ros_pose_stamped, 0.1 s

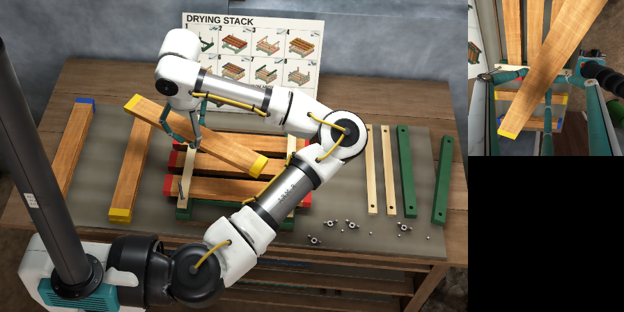R 468 -119 242, 1 1 -100, -90 43 0, 45, tips 0 -47 199, 14 14 197, -14 14 196. Base. Camera -348 -327 1302, 59 7 -81, 10 -99 -1
pose: {position: {x: 0.4681, y: -0.1190, z: 0.2424}, orientation: {x: -0.535, y: 0.845, z: 0.001, w: 0.005}}
gripper: {position: 0.0450}
thumb: {thumb_x: 0.0000, thumb_y: -0.0467, thumb_z: 0.1989}
index: {index_x: 0.0137, index_y: 0.0145, index_z: 0.1966}
middle: {middle_x: -0.0139, middle_y: 0.0144, middle_z: 0.1959}
base: {forward: 0.0000, left: 0.0000, turn_left: 0.000}

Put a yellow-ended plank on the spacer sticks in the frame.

pose: {position: {x: 0.4497, y: -0.1684, z: 0.2313}, orientation: {x: -0.617, y: 0.787, z: 0.003, w: 0.001}}
gripper: {position: 0.0304}
thumb: {thumb_x: 0.0000, thumb_y: -0.0057, thumb_z: 0.1891}
index: {index_x: 0.0154, index_y: -0.0125, index_z: 0.1921}
middle: {middle_x: -0.0149, middle_y: -0.0122, middle_z: 0.1909}
